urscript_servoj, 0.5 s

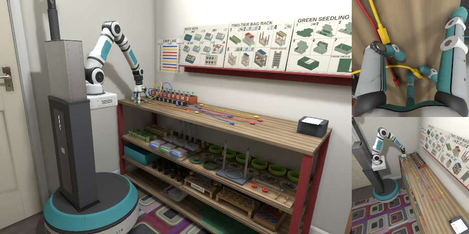R joints -17 28 114 -8 37 -91, 539 130 782, 6 -8 -100, -41 91 -10, 45, tips 0 -30 133, 106 -34 136, 18 24 133, -18 25 133, -113 -36 129. Torso joints 563. Base. Camera -622 -1312 1173, 71 65 -27, 68 -74 2
servoj([-0.2898, 0.4802, 1.9855, -0.1379, 0.6397, -1.5941])
rq_move(183)
set_thumb([0.000, -0.030, 0.133])
set_index([0.106, -0.034, 0.136])
set_middle([0.018, 0.024, 0.133])
set_ring([-0.018, 0.025, 0.133])
set_little([-0.113, -0.036, 0.129])
set_torso([0.563])
set_base([0.000, 0.000, 0.0000])

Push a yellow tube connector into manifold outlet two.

servoj([-0.2709, 0.5000, 1.9588, -0.0638, 0.6589, -1.7601])
rq_move(199)
set_thumb([0.000, -0.025, 0.133])
set_index([0.113, -0.036, 0.129])
set_middle([0.014, 0.019, 0.133])
set_ring([-0.014, 0.020, 0.133])
set_little([-0.113, -0.037, 0.129])
set_base([0.000, 0.000, 0.0002])
